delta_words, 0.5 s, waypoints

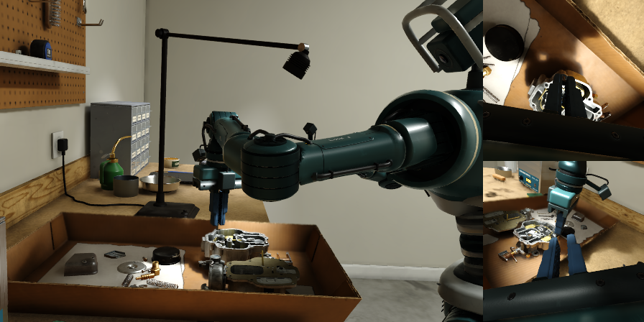R 89 186 1030, -71 21 -67, -68 -42 59, 12. L -37 279 910, -1 100 0, 89 1 45, 6. Camera 368, 1 16 99, 100 -6 0

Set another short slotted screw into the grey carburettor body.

R right 0 L down 1 near 1 ccw 48 open 6
